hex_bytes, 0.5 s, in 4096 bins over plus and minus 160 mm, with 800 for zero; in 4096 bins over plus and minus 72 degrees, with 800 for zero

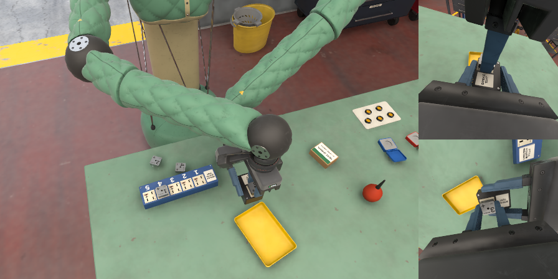R 117 698 352, 0 100 0, -33 0 95, 28. L 108 720 358, 30 35 -88, -95 0 -33, 50. Camera 830, 0 82 58, 100 0 0

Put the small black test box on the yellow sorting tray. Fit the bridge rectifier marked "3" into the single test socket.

7FB806834800800800FFF82E7FC7E77FF8177FBA3E
